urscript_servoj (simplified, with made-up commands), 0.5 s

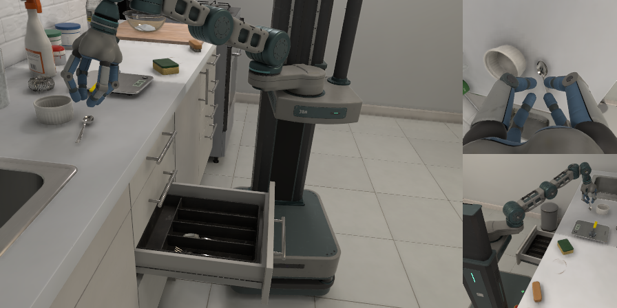R joints 68 -21 63 13 28 84 -115, 496 -623 513, 19 -28 -94, 78 63 -3, 27, tips 0 -22 157, 24 0 158, 0 24 158, -24 0 158. Torso joints 534. Camera 1378 -316 855, -88 5 -48, 2 100 6
servoj([1.1874, -0.3726, 1.1022, 0.2310, 0.4947, 1.4583, -2.0020])
rq_move(213)
set_thumb([0.000, -0.022, 0.157])
set_index([0.024, 0.000, 0.158])
set_middle([0.000, 0.024, 0.158])
set_ring([-0.024, 0.000, 0.158])
set_torso([0.534])

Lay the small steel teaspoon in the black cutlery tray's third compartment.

servoj([1.1779, -0.3541, 1.1215, 0.2139, 0.4756, 1.4532, -1.9847])
rq_move(255)
set_thumb([0.000, -0.008, 0.151])
set_index([0.003, 0.000, 0.147])
set_middle([0.000, 0.003, 0.147])
set_ring([-0.003, 0.000, 0.147])
